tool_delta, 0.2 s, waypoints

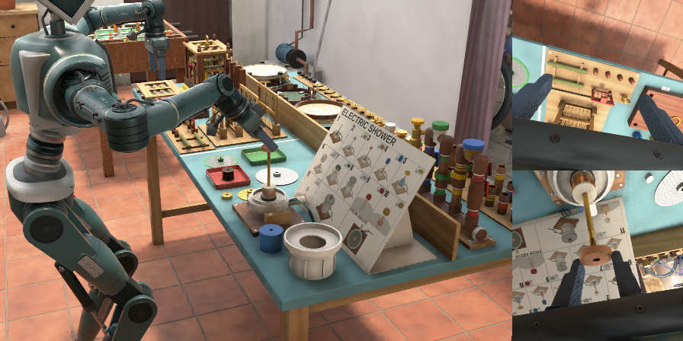R 32 574 1469, 60 77 24, -36 -1 93, 36. L -336 537 2042, 0 100 0, -39 0 92, 110. Base. Camera 791, 0 41 91, 100 0 0

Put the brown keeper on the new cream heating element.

R509500510500500499465 L500500500 B500500500
